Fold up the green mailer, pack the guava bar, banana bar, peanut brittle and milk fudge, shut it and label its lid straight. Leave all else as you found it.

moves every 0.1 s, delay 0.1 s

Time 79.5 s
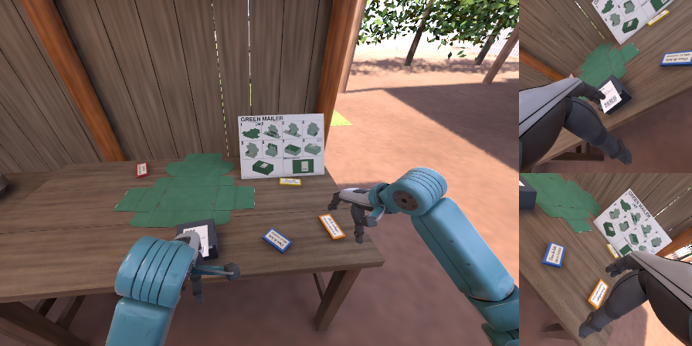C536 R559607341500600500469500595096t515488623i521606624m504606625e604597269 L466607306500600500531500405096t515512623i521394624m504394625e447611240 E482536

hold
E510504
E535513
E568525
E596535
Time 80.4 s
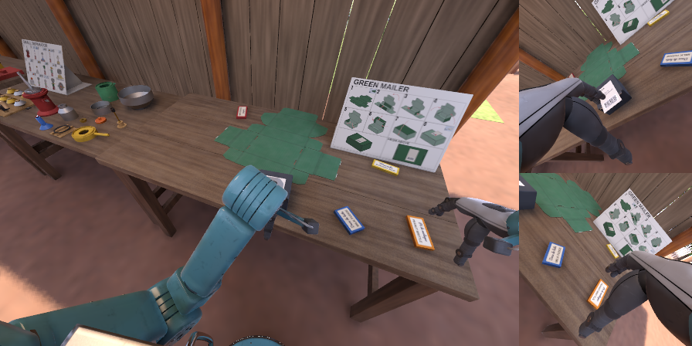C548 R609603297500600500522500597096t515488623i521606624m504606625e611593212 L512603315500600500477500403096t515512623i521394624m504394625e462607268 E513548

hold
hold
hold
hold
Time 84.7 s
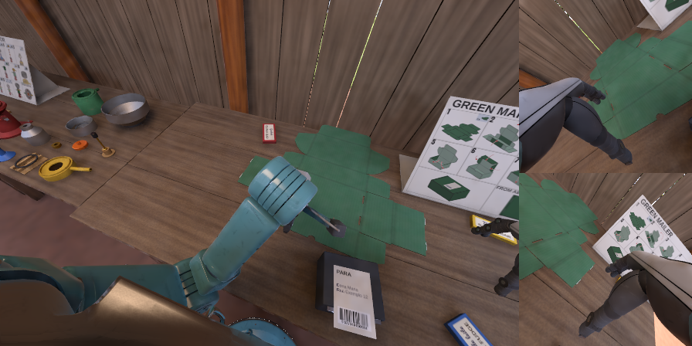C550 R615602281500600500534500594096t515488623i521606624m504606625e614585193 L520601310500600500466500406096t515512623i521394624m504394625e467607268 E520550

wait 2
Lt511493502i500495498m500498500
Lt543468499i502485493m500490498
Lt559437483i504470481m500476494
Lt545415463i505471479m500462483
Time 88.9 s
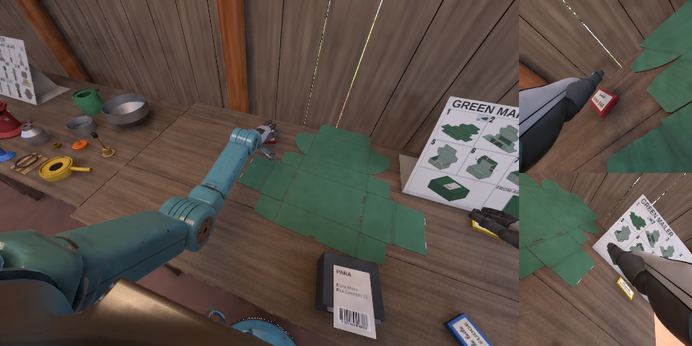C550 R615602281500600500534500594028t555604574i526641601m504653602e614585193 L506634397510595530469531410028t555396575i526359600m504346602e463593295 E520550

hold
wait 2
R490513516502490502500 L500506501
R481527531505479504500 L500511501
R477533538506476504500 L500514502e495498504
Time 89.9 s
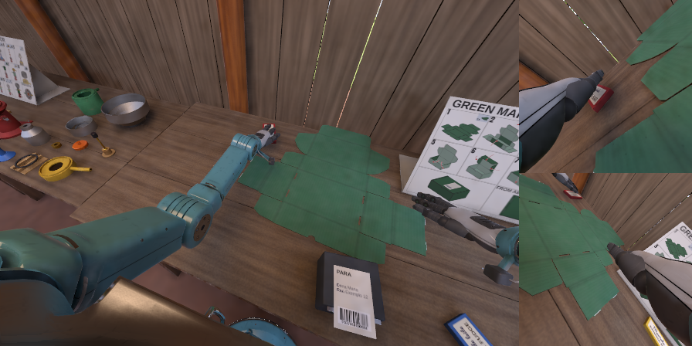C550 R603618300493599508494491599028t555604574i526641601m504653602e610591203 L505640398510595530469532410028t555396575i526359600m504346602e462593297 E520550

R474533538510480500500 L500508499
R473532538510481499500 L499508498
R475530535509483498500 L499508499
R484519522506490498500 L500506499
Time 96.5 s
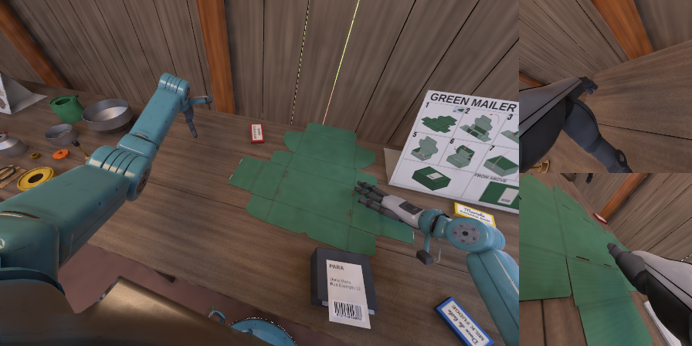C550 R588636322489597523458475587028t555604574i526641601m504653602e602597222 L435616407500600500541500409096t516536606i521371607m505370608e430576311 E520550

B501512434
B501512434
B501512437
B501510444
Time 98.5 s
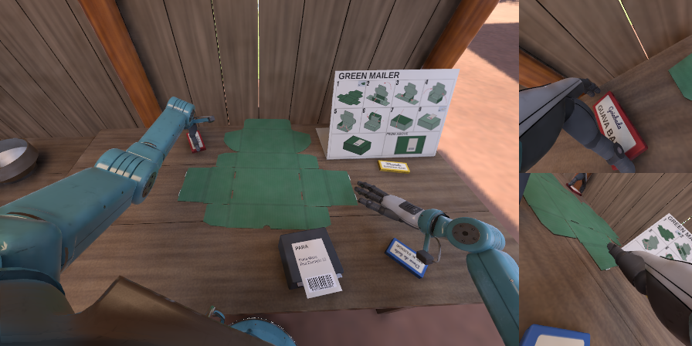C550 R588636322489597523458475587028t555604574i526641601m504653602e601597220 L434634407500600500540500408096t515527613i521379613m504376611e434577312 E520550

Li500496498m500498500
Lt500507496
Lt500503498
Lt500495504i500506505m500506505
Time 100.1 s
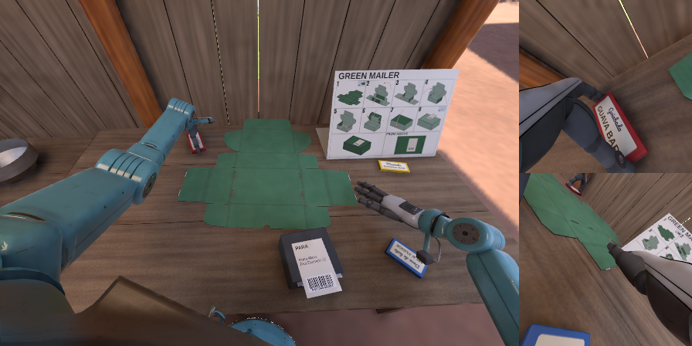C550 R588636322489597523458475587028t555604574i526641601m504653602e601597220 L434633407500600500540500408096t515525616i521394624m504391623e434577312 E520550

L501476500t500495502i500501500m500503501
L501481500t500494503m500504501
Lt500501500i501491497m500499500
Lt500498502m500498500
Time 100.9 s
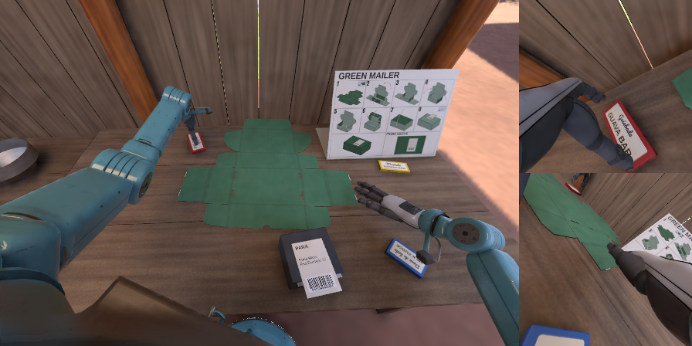C550 R588636322489597523458475587028t555604574i526641601m504653602e601597220 L434625407500600500540500408096t515519620i521397625m504392624e432577312 E520550

Lt497495503m500499500
Li500493497
Lt498495503i500494498
Lt503498501
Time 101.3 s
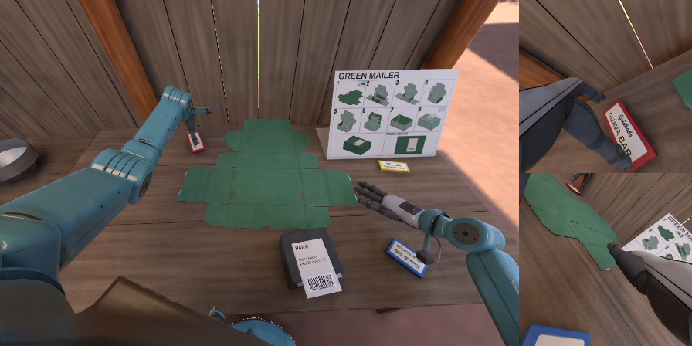C550 R588636322489597523458475587028t555604574i526641601m504653602e601597220 L434625407500600500540500408096t512515622i521396625m504392624e432577312 E520550

L502500500500501500500t503494502i500506501m500505501
L507501501500502500500t502488503i500513502m500511501
L512502502500503500500t501485502i500511501m500512501
L513501503500504500500t500487501i500508500m500512500
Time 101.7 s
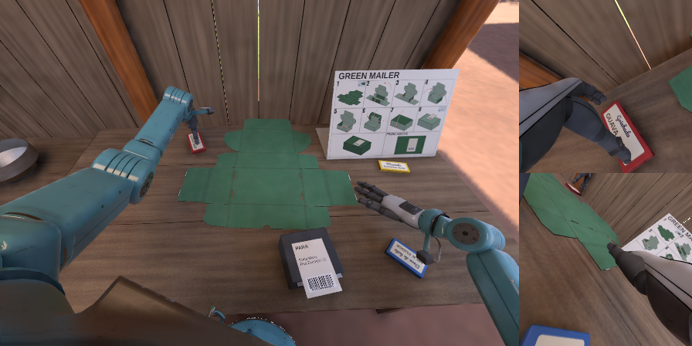C550 R588636322489597523458475587028t555604574i526641601m504653602e601597220 L435625407500600500539500408096t515510623i521401625m504397625e433577312 E520550

L513501503500504500500m500510500
L513502502500504500500i500505500m500505500
L513502502500504500500t500498498i500504500m500504500
L513502502500504500500t500502500i500505500m500503500
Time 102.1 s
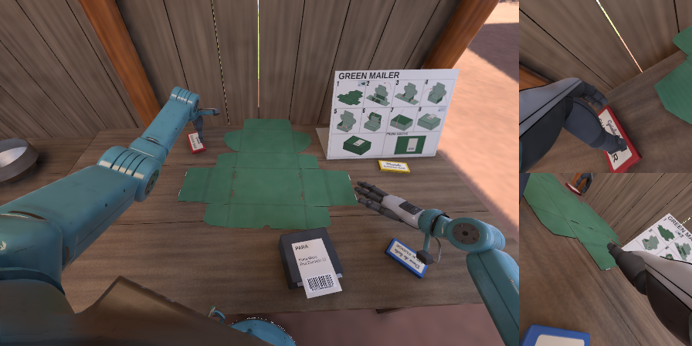C550 R588636322489597523458475587028t555604574i526641601m504653602e601597220 L442626408500600500533500405071t515496625i521410625m504410625e435576313 E520550

L512503502500504500500t500501500i500501500m500501500
L510505502500503500500t500498500i500501500
L508508502500502500500t501492500i500503500m500501500
L505511501t500501500i500499500m499500500
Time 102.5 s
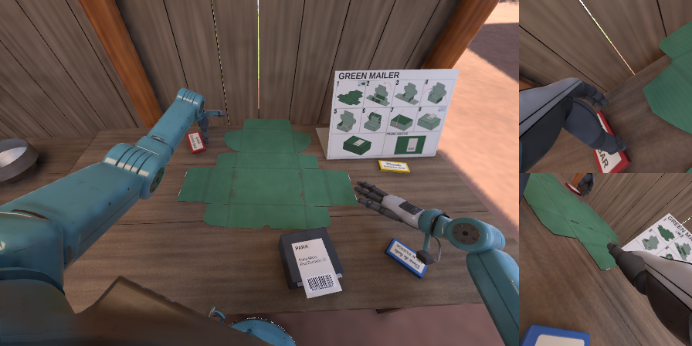C550 R588636322489597523458475587028t555604574i526641601m504653602e601597220 L446628409500600500528500404068t515495625i521413625m504411625e438575314 E520550

L502513500500501500500t500501500
L500513500
L497510499
L490505496m501500500
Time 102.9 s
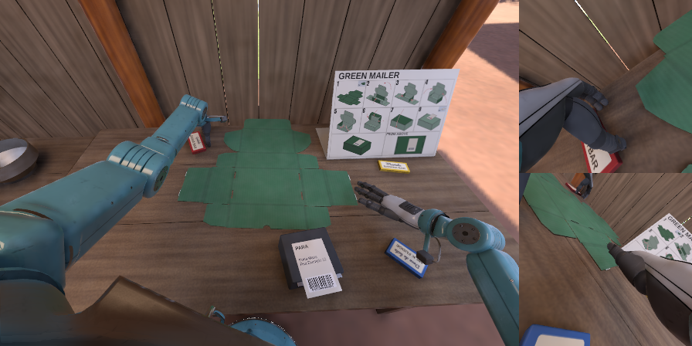C550 R588636322489597523458475587028t555604574i526641601m504653602e601597220 L447633409500600500527500404068t515495625i521412625m504412625e441575315 E520550

L484502493
L483500492
L483500493t500501500
L483500493t500497500i500503500m500502500
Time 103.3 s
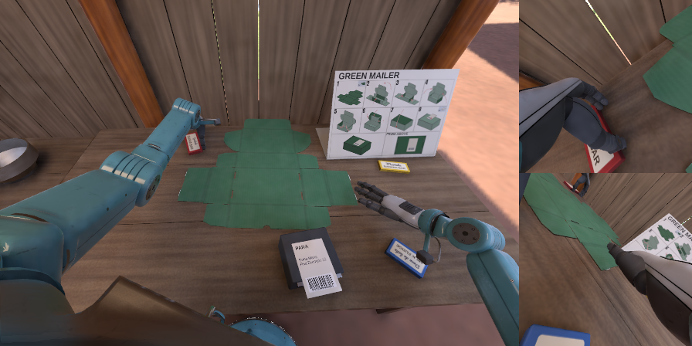C550 R588636322489597523458475587028t555604574i526641601m504653602e601597220 L441633407500600500527500404068t515495625i521412625m505412625e436579312 E520550

L483500493t500493500i500506500m500503500
L483501492t500490500i500507500m500504500
L486500494i500503500m500502500
L493500497t500498500i500499500m499500500
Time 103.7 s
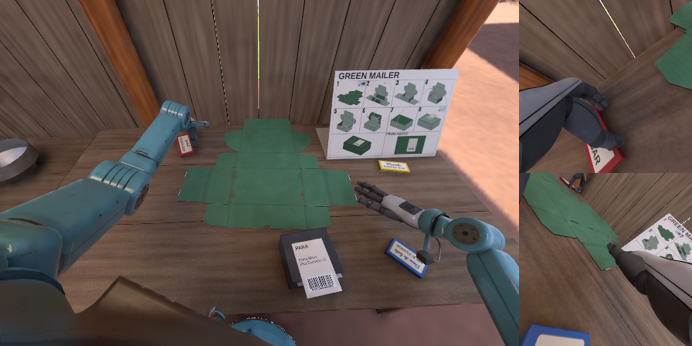C550 R588636322489597523458475587028t555604574i526641601m504653602e601597220 L434634404500600500527500404057t516488625i521418625m505415625e430582308 E520550

Lt500502500i500497500m499499500
Lt500504500m500498500
Lt500505500i500498500
L499500500i500498500m500498500
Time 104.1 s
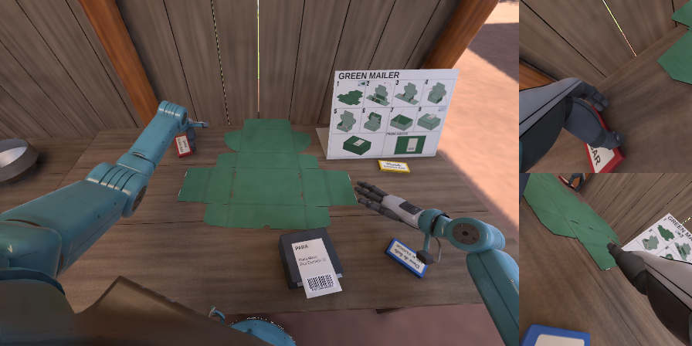C550 R588636322489597523458475587028t555604574i526641601m504653602e601597220 L433634403500600500527500404059t516489625i521415625m504414625e428582308 E520550

L495500497t499503500m499500500
L489499495t499504500i500497500m500498500
L486499494
hold
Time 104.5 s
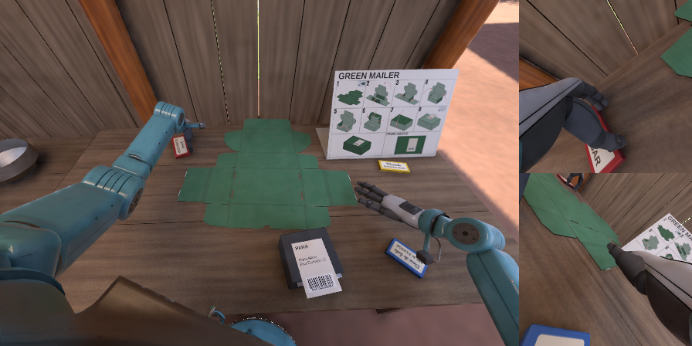C550 R588636322489597523458475587028t555604574i526641601m504653602e601597220 L430633402500600500527500404065t515493625i521413625m504412625e426583306 E520550

L497500499
hold
L499500499
L494500497
L486500494
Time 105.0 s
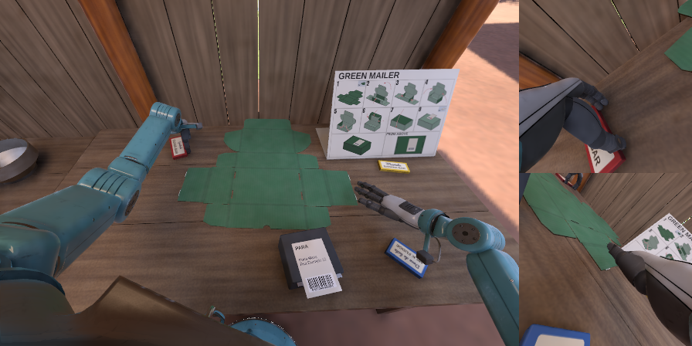C550 R588636322489597523458475587028t555604574i526641601m504653602e601597220 L428633401500600500527500404068t515494625i521412625m504411625e425584305 E520550

L475500489
R500500500 L467500485
L459500482
L454500480
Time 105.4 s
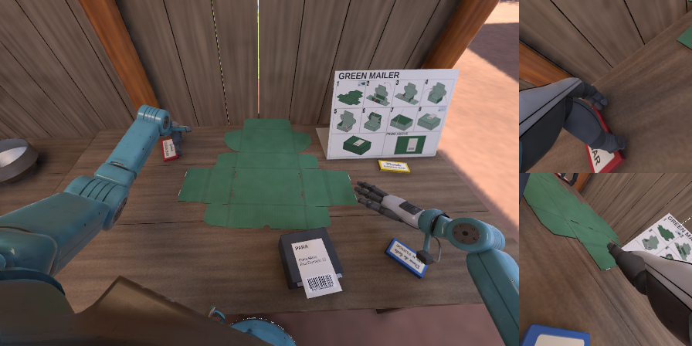C550 R588636322489597523458475587028t555604574i526641601m504653602e601597220 L419633397500600500527500404068t515494625i521412625m504411625e417586301 E520550

L450500478
L447500476
L445500476
L445500476
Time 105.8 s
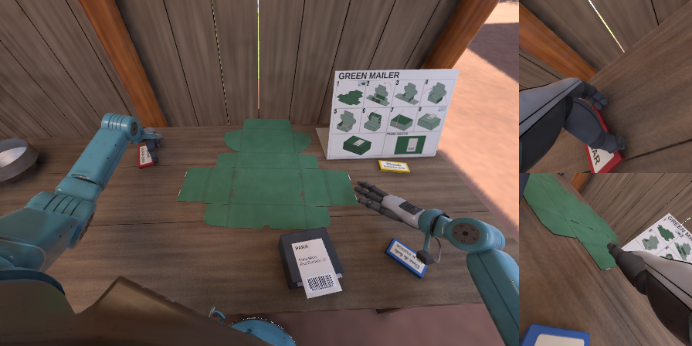C550 R588636322489597523458475587028t555604574i526641601m504653602e601597220 L398633387500600500527500404068t515494625i521412625m504411625e404586291 E520550

L448500477
L453500479
L459500482
L464500485
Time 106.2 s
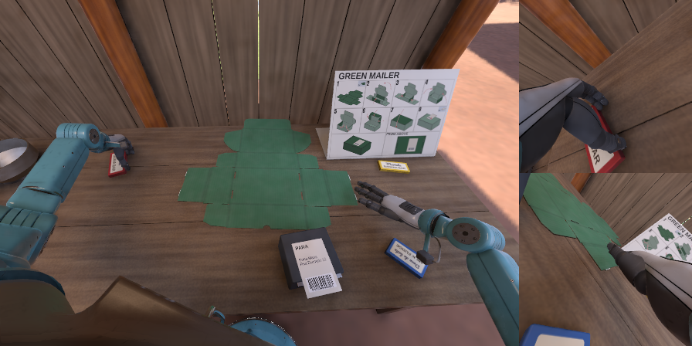C550 R588636322489597523458475587028t555604574i526641601m504653602e601597220 L379633379500600500527500404068t515494625i521412625m504411625e393582283 E520550

L471500487
L476500490
L481501492
L488498494
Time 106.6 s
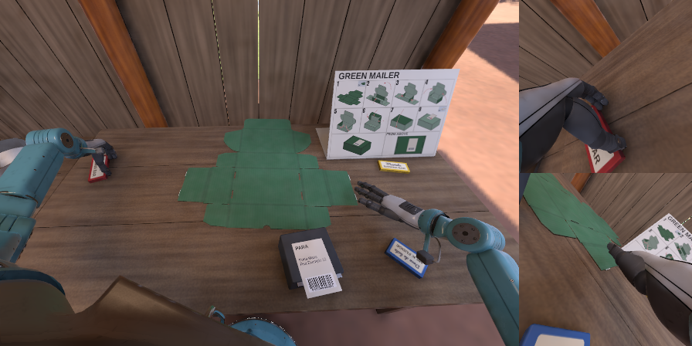C550 R588636322489597523458475587028t555604574i526641601m504653602e601597220 L363633372500600500527500404068t515494625i521412625m504411625e389579280 E520550

L505488501
L523480506500501500500
L542485503500508499500
L555495496500515497500
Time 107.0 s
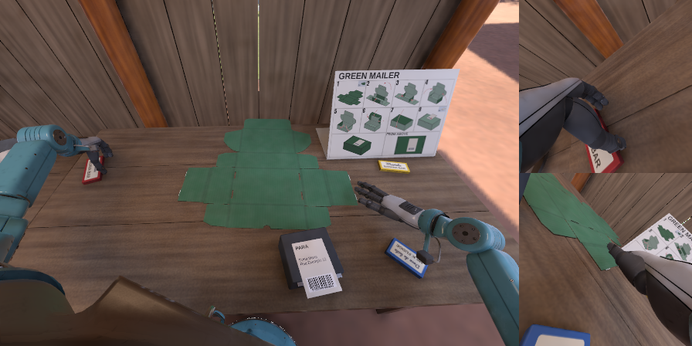C550 R588636322489597523458475587028t555604574i526641601m504653602e601597220 L365629372500600500526500403068t515494625i521412625m504411625e388579279 E520550

L560500492500518496500
L561500491500518496500
L561500490501518496500
L561500490501518495500
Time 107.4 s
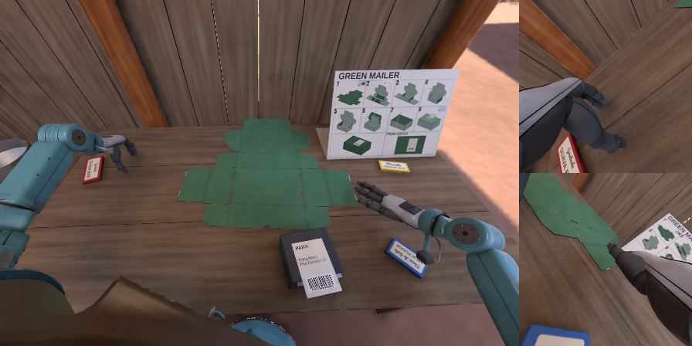C550 R588636322489597523458475587028t555604574i526641601m504653602e601597220 L386627370503600500506500400068t515494625i521412625m504411625e388583274 E520550

L561500489502518495500
L560499489503517496500
L560498489504517496500
L560499488504517496500
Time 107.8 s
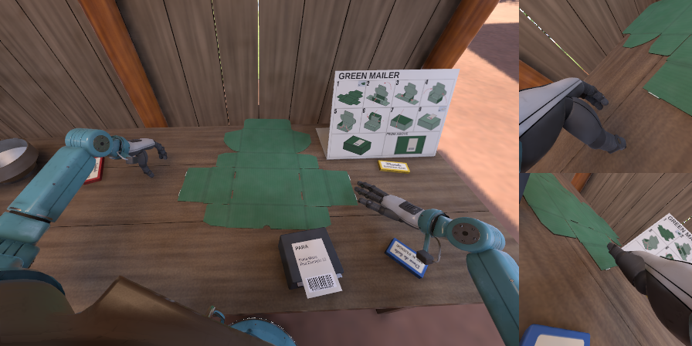C550 R588636322489597523458475587028t555604574i526641601m504653602e601597220 L412627366509600501481503402068t515494625i521412625m504411625e391587271 E520550

L560499488504516496500
L559498488505516496500
L559498487505516496500
L559498486505516497500
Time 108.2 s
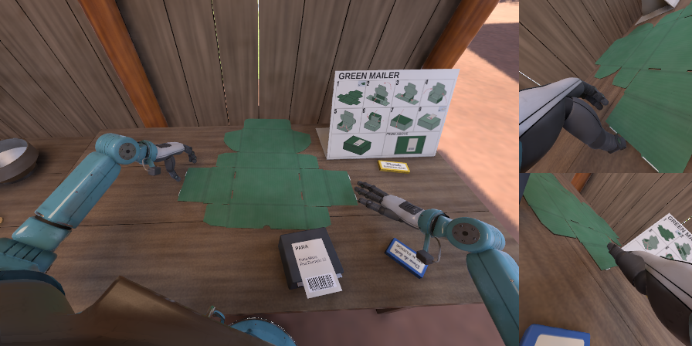C550 R588636322489597523458475587028t555604574i526641601m504653602e601597220 L441626360515599505455511411068t515494625i521412625m504411625e395591271 E520550

L560498486505516496500
L559498487506515496500
L559497486506515496500
L559497486505515497500
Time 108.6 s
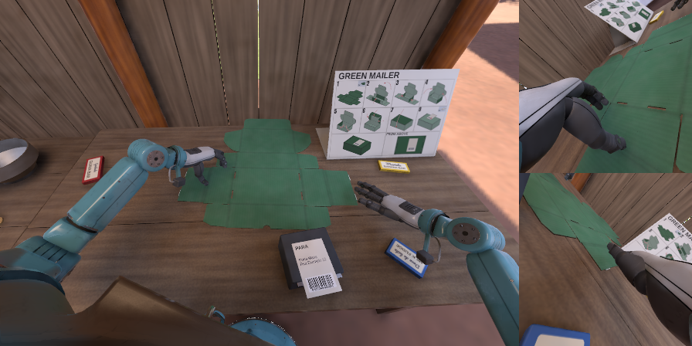C550 R588636322489597523458475587028t555604574i526641601m504653602e601597220 L463625355521598508439519423068t515494625i521412625m504411625e402596274 E520550

L559497486506514497500
L559497486506514497500e530512507
L559497485506514497500e532512507
L558497484506513497500
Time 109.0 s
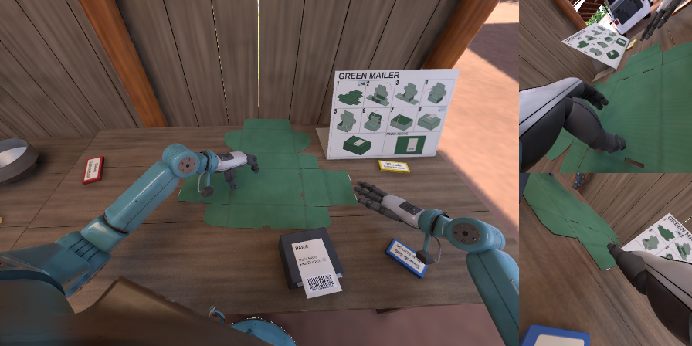C550 R588636322489597523458475587028t555604574i526641601m504653602e601597220 L492624349527595512424529442068t515494625i521412625m504411625e414600278 E520550

L558497485506513497500
L553497486506512498500
L532498491504507499500
L511499497
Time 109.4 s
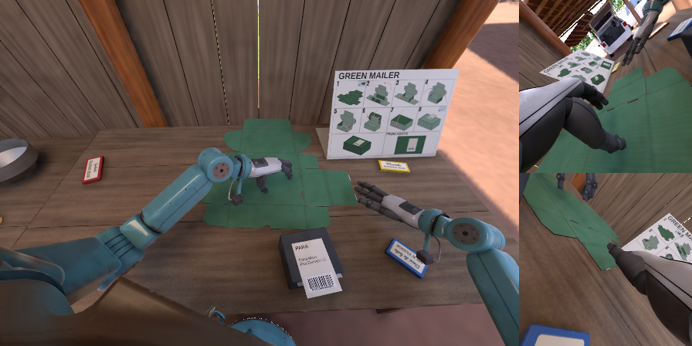C550 R588636322489597523458475587028t555604574i526641601m504653602e601597220 L514623343533593514416535458068t515494625i521412625m504411625e427603282 E520550

hold
L499500500
hold
hold
Lt501500500
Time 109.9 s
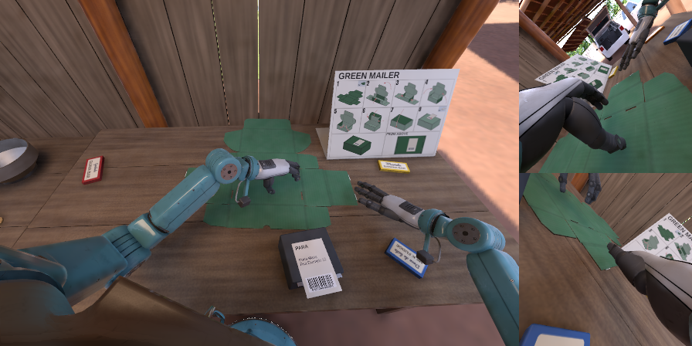C550 R588636322489597523458475587028t555604574i526641601m504653602e601597220 L519622342534593515415537462068t515494625i521412625m504411625e429604282 E520550

Lt520489501i501490498m500495501
Lt545467493i503472492m500478500
Lt554443476i505456481m500457493
Lt534428459i505459477m500451483
Lt498431455i503477484m500464482
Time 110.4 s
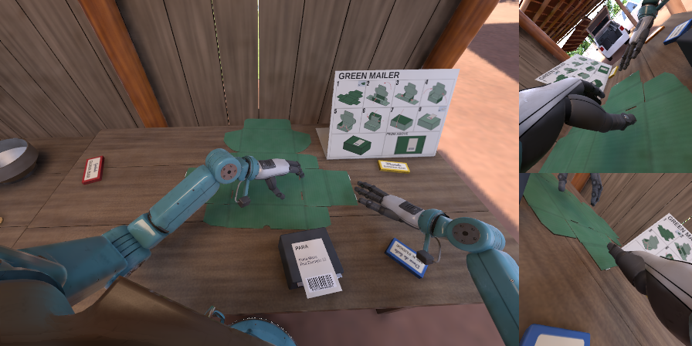C550 R588636322489597523458475587028t555604574i526641601m504653602e601597220 L519622342534593515415537462064t559466619i523384618m504388626e429603282 E520550

Lt483454469i501491492
Lt486479486i501494493m500491492
Lt492493495m500493493
Lt496498500 B500500501
